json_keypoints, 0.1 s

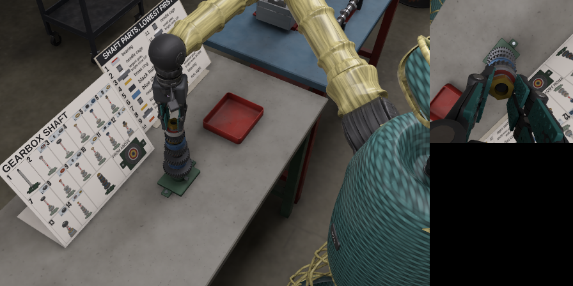R 560 -363 273, 0 0 -100, 98 -22 0, 29. Base. Camera 526 509 1223, -6 -63 -77, -100 9 0
{"arm": {"points": [559.1, -362.8, 392.9, 535.4, -357.3, 272.9, 583.6, -368.0, 273.0]}, "base": [0.0, 0.0, 0.000]}

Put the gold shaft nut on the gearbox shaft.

{"arm": {"points": [557.9, -365.1, 391.7, 545.2, -353.8, 271.7, 572.1, -374.5, 271.7]}}
